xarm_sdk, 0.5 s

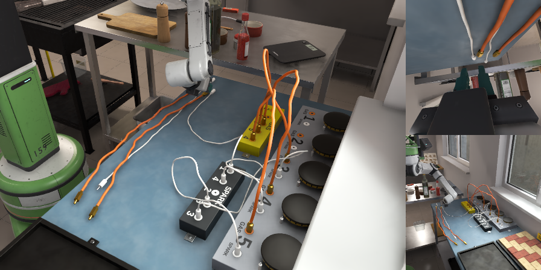R 623 279 62, -2 79 -62, -100 -3 0, 22. Base. Camera 1152 -726 721, -37 70 -61, 88 48 1
arm.set_servo_cartesian([623.2, 278.6, 62.1, -179.8, 52.0, -88.3])
arm.set_gripper_position(195)
base.move(0.0, 0.0, 0.0)

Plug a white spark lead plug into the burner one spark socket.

arm.set_servo_cartesian([623.3, 277.1, 40.9, -180.1, 52.0, -89.6])
base.move(0.0, 0.1, 0.0)
